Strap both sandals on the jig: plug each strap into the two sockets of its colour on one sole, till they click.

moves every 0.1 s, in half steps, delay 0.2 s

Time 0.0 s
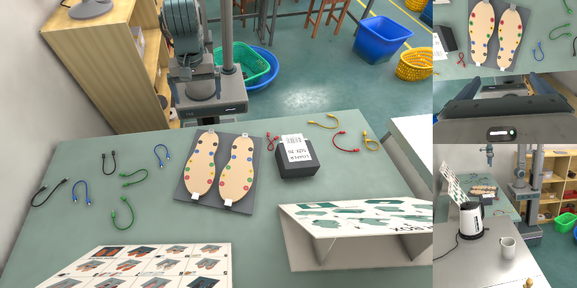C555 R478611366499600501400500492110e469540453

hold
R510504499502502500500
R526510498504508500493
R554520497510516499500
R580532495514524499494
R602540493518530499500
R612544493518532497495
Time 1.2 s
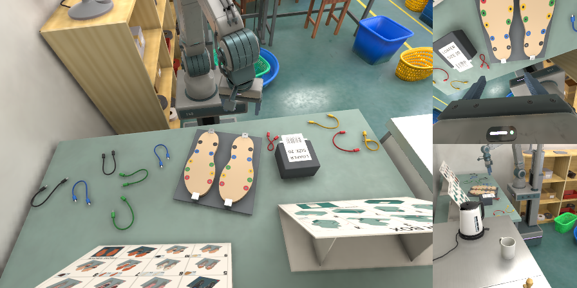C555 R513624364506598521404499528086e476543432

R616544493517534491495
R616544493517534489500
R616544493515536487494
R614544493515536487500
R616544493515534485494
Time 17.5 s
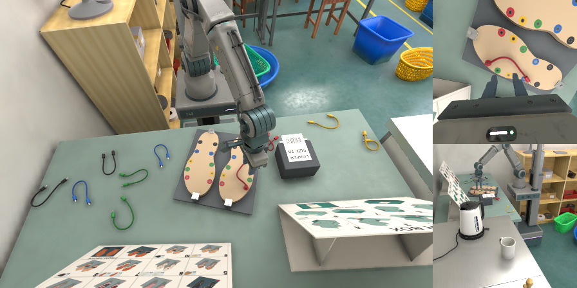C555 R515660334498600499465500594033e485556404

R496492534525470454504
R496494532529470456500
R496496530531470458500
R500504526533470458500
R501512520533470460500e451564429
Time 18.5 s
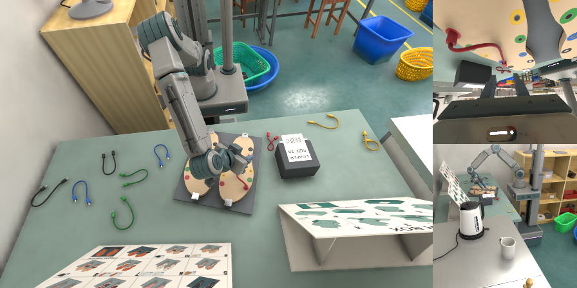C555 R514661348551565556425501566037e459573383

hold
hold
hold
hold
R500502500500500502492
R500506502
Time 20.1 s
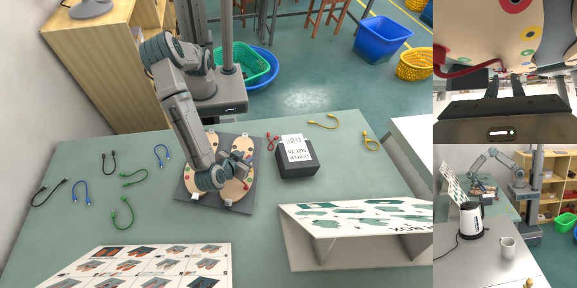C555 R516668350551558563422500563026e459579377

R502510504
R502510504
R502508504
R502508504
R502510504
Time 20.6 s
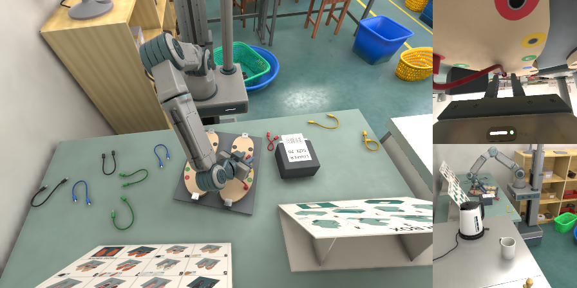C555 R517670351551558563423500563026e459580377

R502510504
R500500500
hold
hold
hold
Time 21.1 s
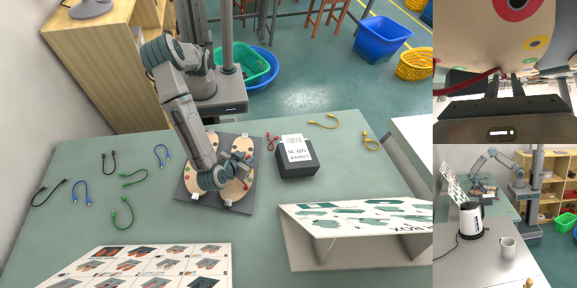C555 R517671351551558563423499563026e459581376

hold
hold
R500500500500500500474
hold
hold
hold
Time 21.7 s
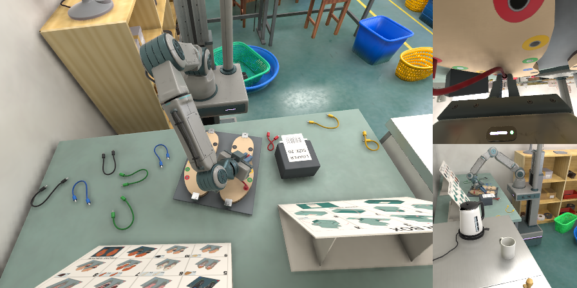C555 R517671351551558563423500563011e459580376

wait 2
R498492494
R497482488498498500500
R493474480490496505500
R488472477483494511500
R480476473471490522500
R474484472462488529500
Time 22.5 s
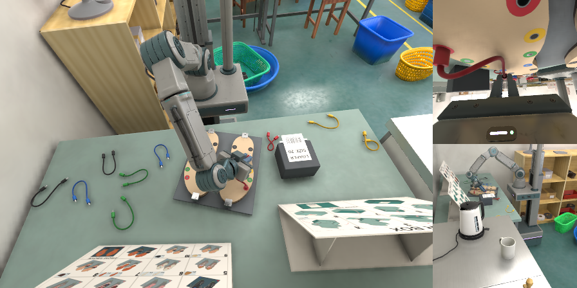C555 R516667348549562562422501562010e460579377

R470490472456484531500
R468492472454484531500
R468494472452484531500
R468494472450484529500
R468494472448484527500
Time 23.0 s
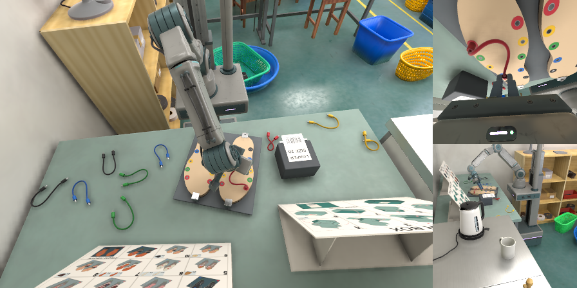C555 R509664341525588540415500552010e467568387

R468494470448484527500
R468492470448484525500
R470492470447484523500
R468494472447484521500
R468494472445484522500
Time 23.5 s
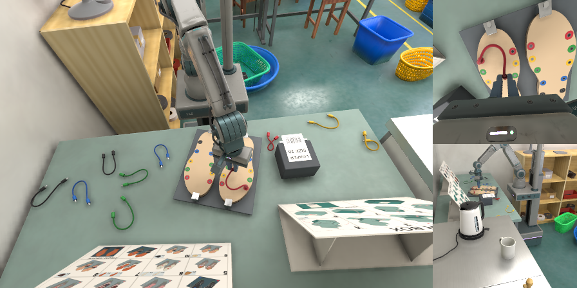C555 R501662334500600499408500539010e474556402

R468494472445484520500
R470496472449486515500
R476504477459488511500
R485514485470490508500
R493518492482494505500
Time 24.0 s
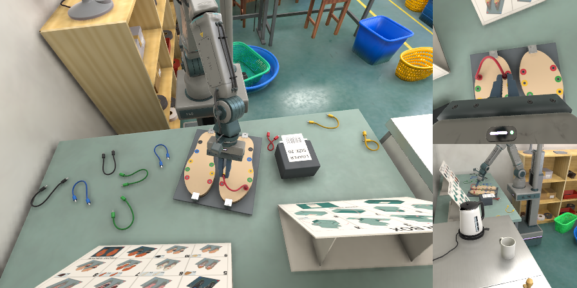C555 R493661327488588454403500526010e481549415

R498516496
R498508498
hold
hold
hold
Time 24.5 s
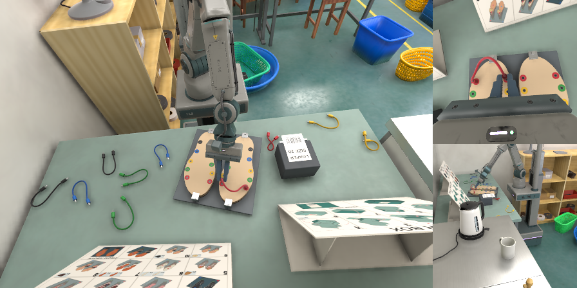C555 R492664325487582445402500522010e490550416

hold
R498502500498500500500e498500498
R498508500496500500500
R496512500496500500500
R498512502496500502500
R498510504496500502500
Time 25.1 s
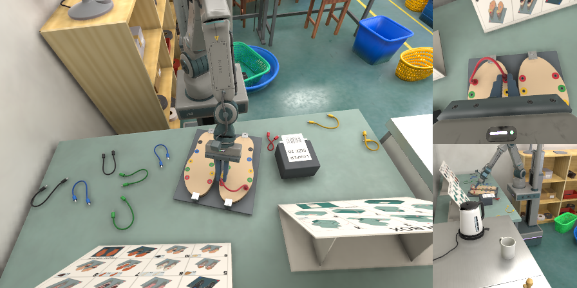C555 R492665325487581443402500522010e491551416

R500510506
R500508504e512504499
R498510502e500502494
R498512500e497504490
R500514500e499504490
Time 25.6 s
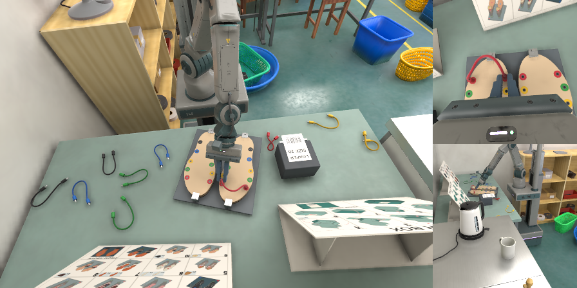C555 R491667326486580442402500522010e498553417

R500512500e497504490
R498514500e493504488
R498516500e493504486
R498518500e493504484
R498518500e495506484
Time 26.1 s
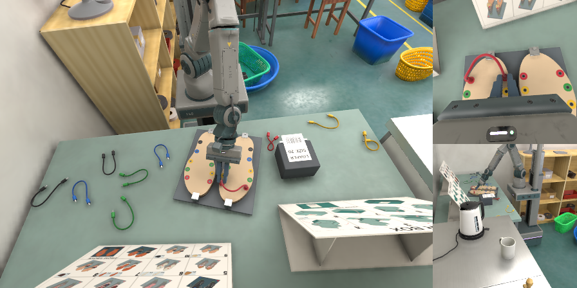C555 R492670326487580441402500522010e497553415

R498520500e495506484
R498526500e495508482
R498530500e497510478
R498536500e498514476
R498540500e500516474
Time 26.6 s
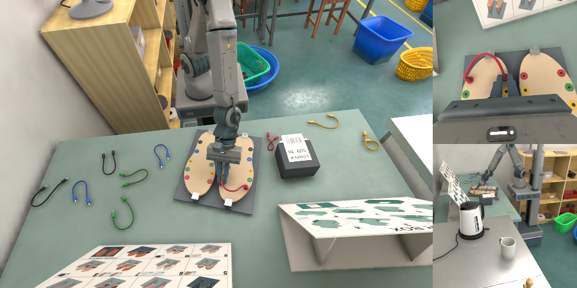C555 R492670326486578439402500522010e495553413

R500502496500500500500
hold
hold
hold
hold
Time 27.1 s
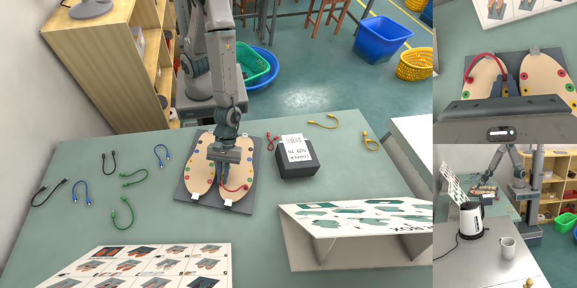C555 R492671326486578439402500522010e493553413

hold
R500500500
hold
hold
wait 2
R500500500500500500512
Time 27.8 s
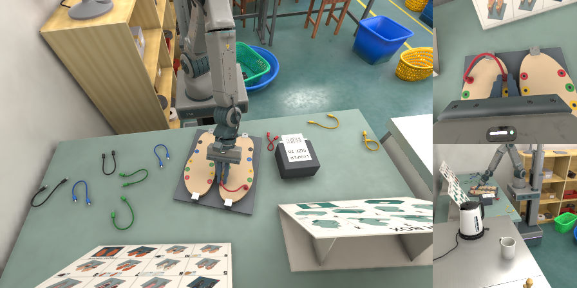C555 R492671326486578439402500522010e493553413

hold
hold
hold
R500496500
R502490504
R499480514502498500500
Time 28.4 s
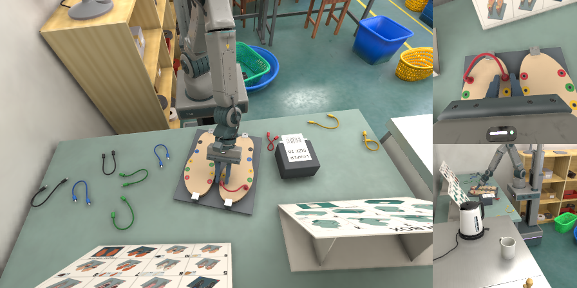C555 R492671326486578439402500522022e493553413

R494468532506494500503
R485466545512490499510
R479474553516488497500
R475484554518486497500
R469486554520484497508
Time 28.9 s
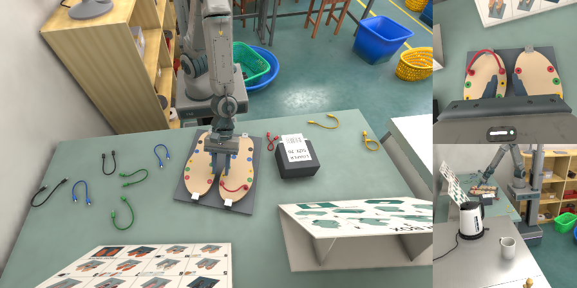C555 R490664333489581443402500518032e492549421

R467488554520484499500
R467490554522482501500
R467492554522482501500
R461492549524480500504
R442494538528478500500
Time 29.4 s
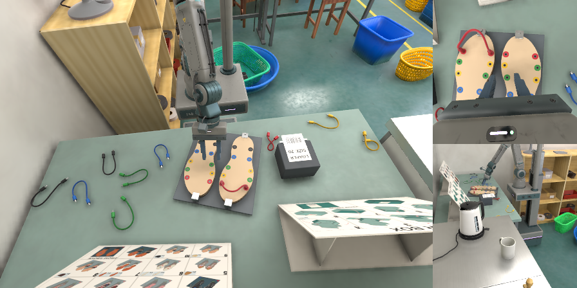C555 R483661346498590457400499504040e473544429

R423496525532474502500
R404498506534470504500e468510470
R387500489538468506500
R376500478539468508500
R370502476539468512500
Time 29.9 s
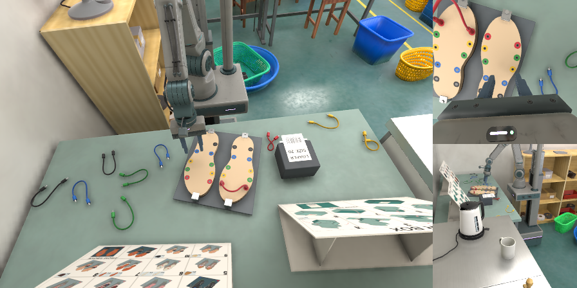C555 R465660353503598481401500483044e464543431

R374502476539468514500
R378502472537466518500
R387506457535468520500
R398508442535468520500
R415514419535468522500
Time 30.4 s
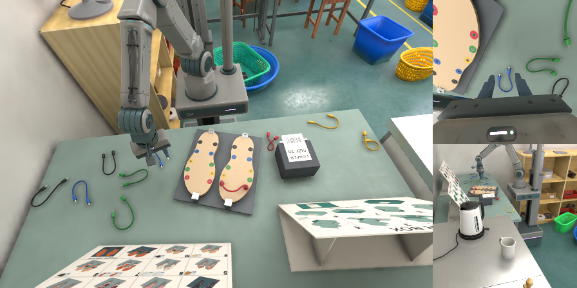C555 R434660347493599514410500456044e452552412

R426516405534466524500
R433518398530468526500
R435520400528468528500
R442530416524470529500
R454536439520472527500
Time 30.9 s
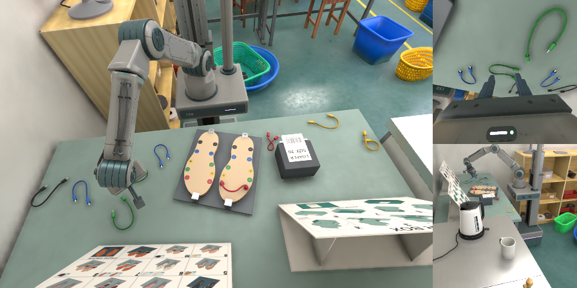C555 R414663325469587537425501434044e446573386

R470536468515478519500
R481530489509486513500
R492518499
R498506502500498504500
hold
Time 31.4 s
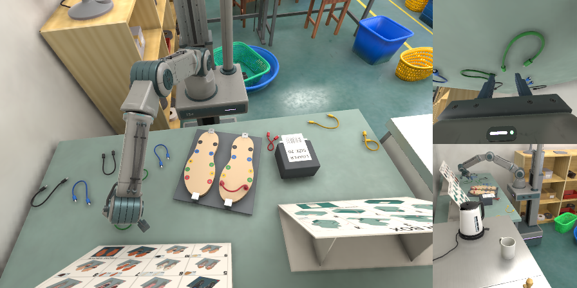C555 R404671315448575542438501421044e449593371

hold
hold
R500502500500498500491
R498506502
R498508504
R496510504500498502500
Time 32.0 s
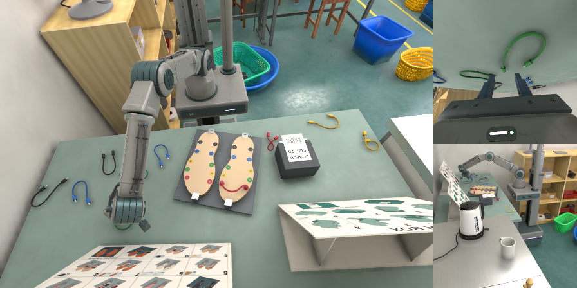C555 R404671315447574541439500421042e449593371

R496510504500498502491
R496510504500498502500
R496510504500498500500
R498510504500498500500
R498510504500498500500
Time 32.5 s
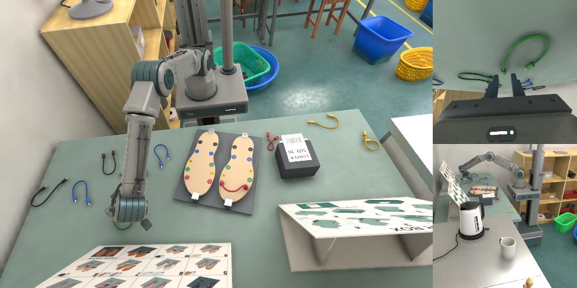C555 R404674316445573540440500420026e449593371

R496512504500498502500
R496512504500498502500
R498510504
R498508502
R498508502
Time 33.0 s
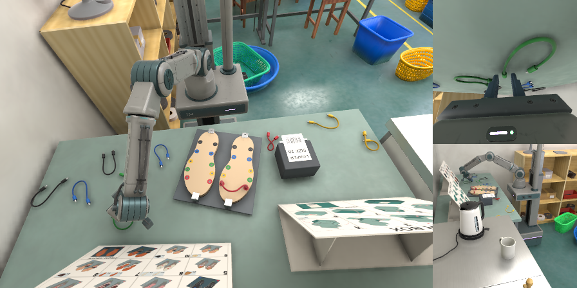C555 R403677317444573540442499419026e449593371

R498510502
R498508502
R496510502
R500500500
hold
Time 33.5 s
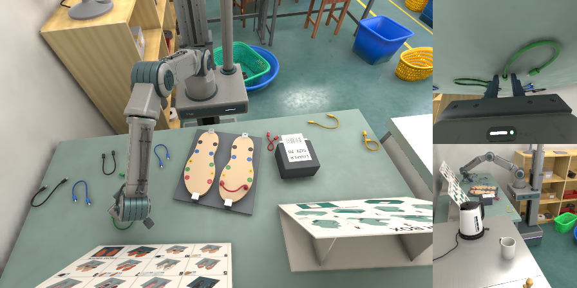C555 R402678318444573539442499419026e449593371

hold
hold
hold
hold
R498500500500500500474
hold
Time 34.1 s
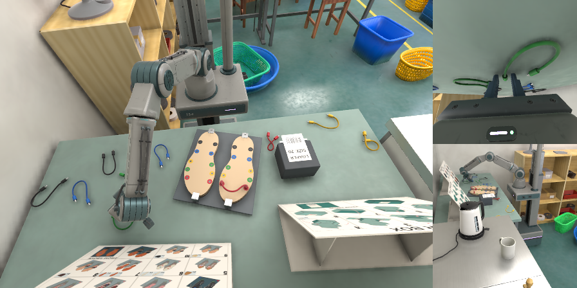C555 R403678318444573540442499419026e449593371

hold
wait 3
R500490498500500498500
R500480496500502496500
R497464492498506494500
R495454490493510492500
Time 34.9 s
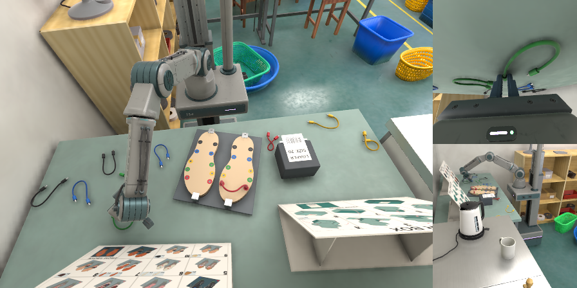C555 R402678318444573540442500419010e449593371

R493436488491514489500
R493422488489516487500
R493406488487520485500
R493394488485522485500
R495386490483524483500
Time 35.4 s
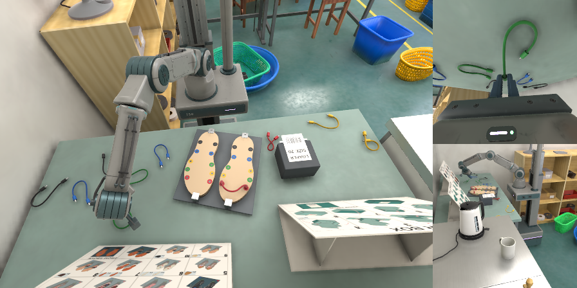C555 R401665315454579540435500424010e446590373

R499384490483524483500
R510392497481526483500
R522406505481526483500
R537420512479526485500
R547430515479526485500
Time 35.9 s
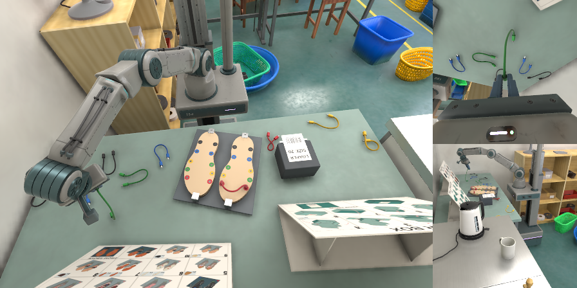C555 R401637312474590534421500439010e441587377

R560446522477526487500
R572458531477526487500
R589472544475526490500
R598482556475526490500
R602496564475526490500
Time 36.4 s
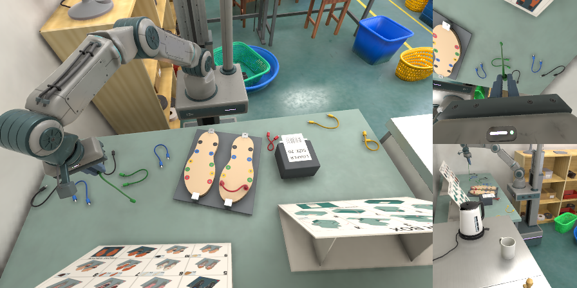C555 R414622317491598520409500458010e443570390

R600506566475526492500
R598518562476526494500
R596528558474524494500
R593538550474524496500
R593546542474524496500
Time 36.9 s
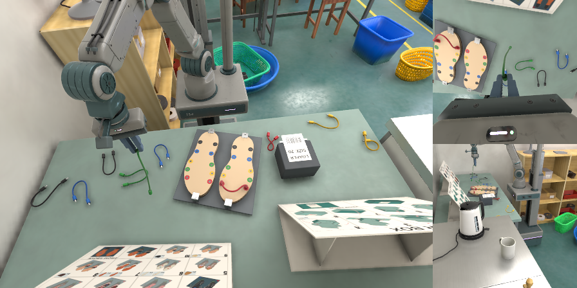C555 R438621332500600499402500480010e456549418

R592552528472524498500
R591558516470524498500
R590562504468524500500
R588562494468524502500
R581552489470520502500
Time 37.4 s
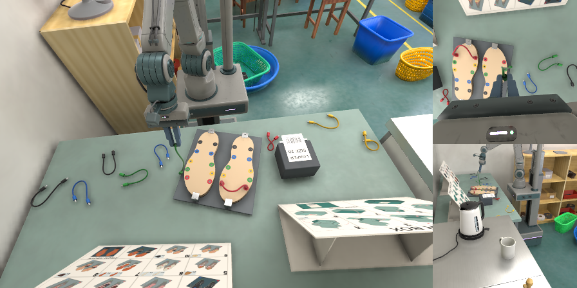C555 R461633341499597474400500501010e466542437

R575542485472518502500
R569536484474516502500
R567536482476516504500e530508466
R565536482478516503500e544510461
R569536482478516505500e555514458
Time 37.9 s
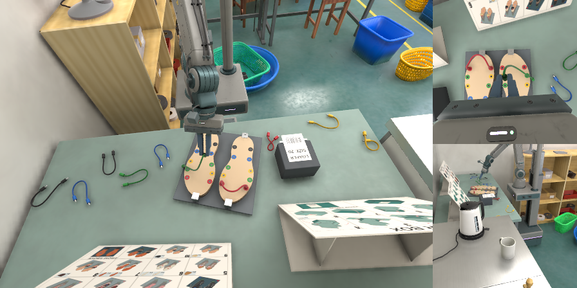C555 R481645338491587451402500518010e471542436

R577538481476516506500e569520451
R583540479474516508500
R583540479476514506500
R573536481480512505500
R559530484484510503500
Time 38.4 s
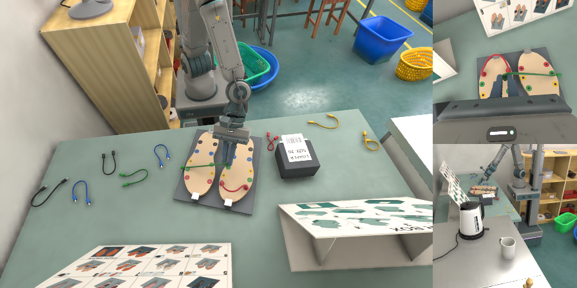C555 R499655334479575438405499531010e485547425

R549524489488508503500
R538518492
R528512494
R516508497500500500500
R512504497
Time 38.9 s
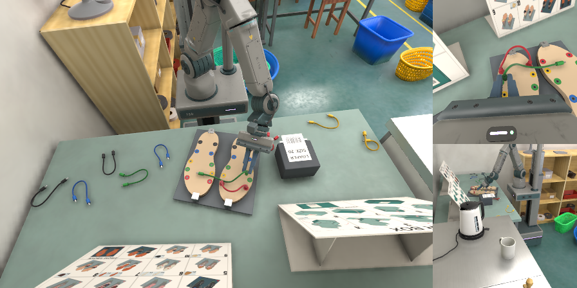C555 R514662330471566431408500538010e499554415

hold
hold
hold
hold
hold
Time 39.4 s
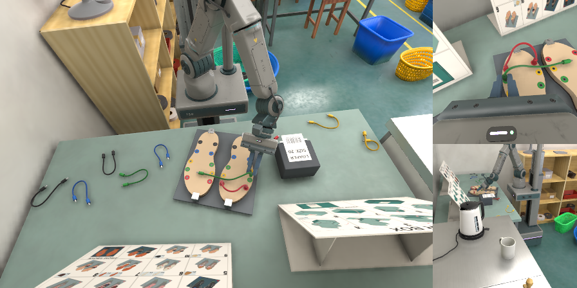C555 R517663329471566431408500538010e501555414

hold
hold
hold
hold
hold
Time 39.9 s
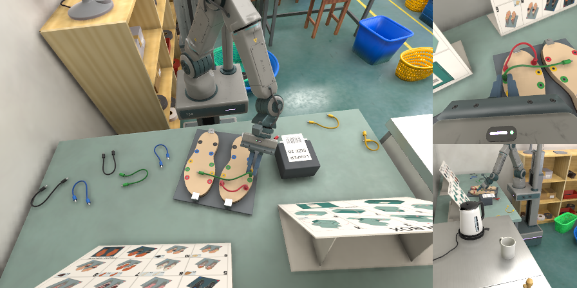C555 R517663329471566431408500538010e501555414

hold
hold
hold
hold
hold
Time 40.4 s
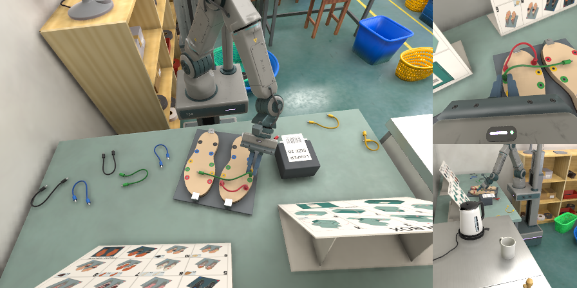C555 R517663329471566431408500538010e501555414

R500504500
R498508498
R498512496502500500500
R498512496
R498510496502500500500
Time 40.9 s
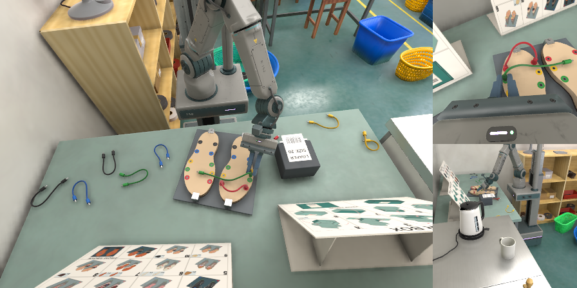C555 R516664329471566431408500538010e501556413

R498510498
R500510498
R500512500
R500512500
R500512500
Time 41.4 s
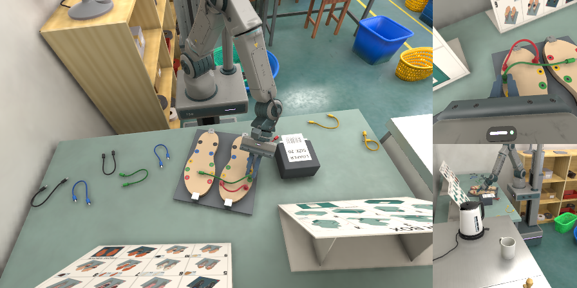C555 R516667328471567431408500539010e502557411

R500512500
R500516502
R500518502
R500520500
R498518500
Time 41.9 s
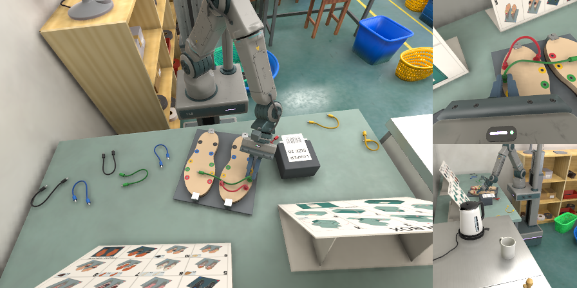C555 R516669328471566431408500538010e503558410

R498522500
R498528500
R498532500
R498538500
R500542500
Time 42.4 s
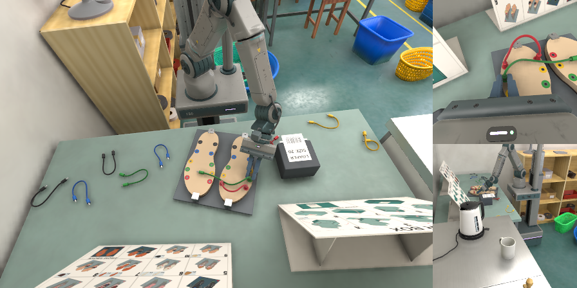C555 R516670328471565430408500538010e505559409

R502502496502500500500
hold
hold
hold
hold
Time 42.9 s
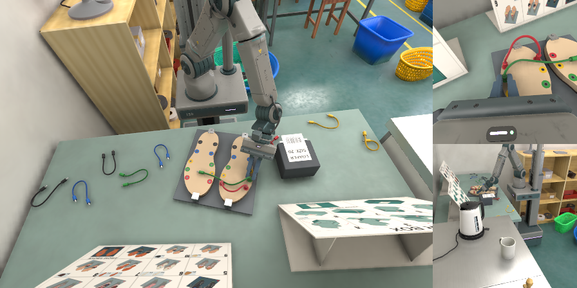C555 R516670328470564429408500539010e505559410

hold
R500500500500500500500
hold
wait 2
R500500500500500500512
hold
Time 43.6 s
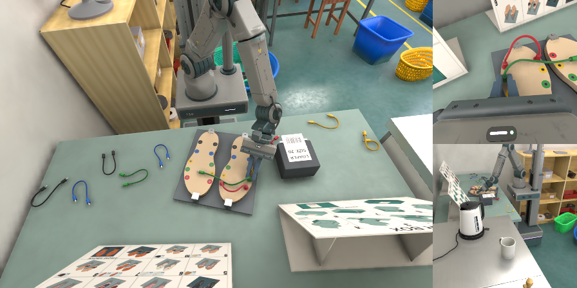C555 R516670328470564429408500539010e505559410

hold
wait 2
R502496502
R504490506500500498500
R503478514502496498500
R499470518508490495500
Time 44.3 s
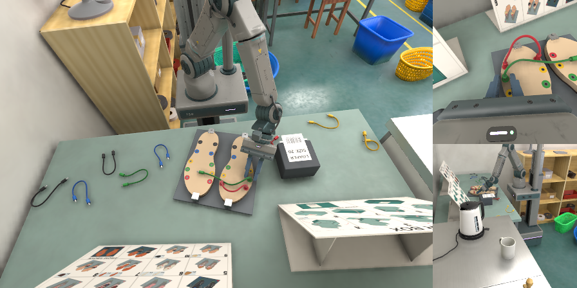C555 R516670328470564429408500539022e505559410

R487472517518480495500
R475480512528470492503
R468488506532466492500
R470490502532468492500e428478509
R474492502530470496500e428488497
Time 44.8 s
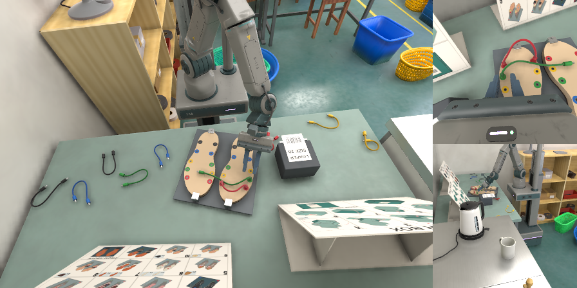C555 R515664332481573434404500527025e495552416

R472494500528470498500
R472496500528470500500
R472496500528470500504
R468496502534466502500
R462494502538460506500
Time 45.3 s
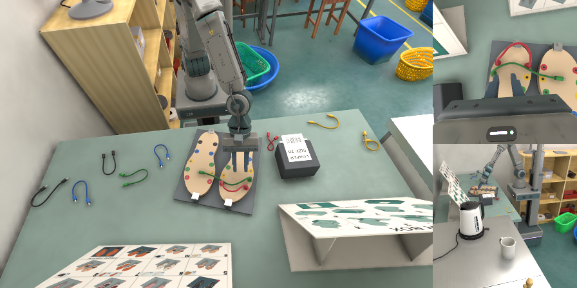C555 R507662332499588452400500501025e478549416

R460492503543456507500
R460492503543456511503
R460492503541456515500
R460494503539456518500
R460496505537456520500
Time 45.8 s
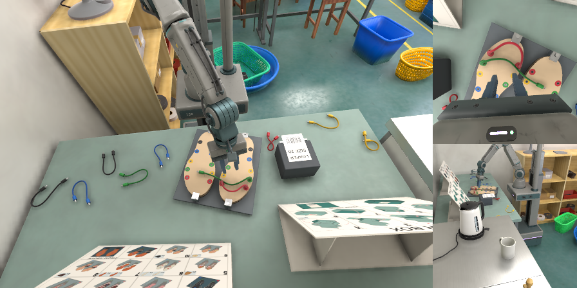C555 R499661333505599485405500469032e460554406

R458496505536456524503
R460494503534456528500
R460494503532458530500e513538451
R460496503530458532500
R458496505528458534503
